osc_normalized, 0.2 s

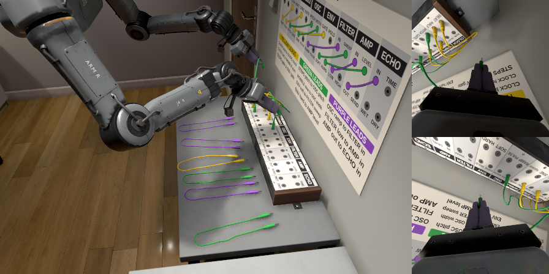R 596 -94 183, 76 1 -65, -37 82 -43, 5. L 610 201 212, 67 -10 -73, 52 77 37, 5. Base. Camera 337 -885 729, 3 78 -63, 100 -8 -5

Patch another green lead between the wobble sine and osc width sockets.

[0.065, 0.061, -0.020, 0.313, 0.136, -0.576, 0.99, 0.115, -0.002, -0.003, -0.278, 0.078, 0.333, 1.00, 0.000, 0.000, 0.000]
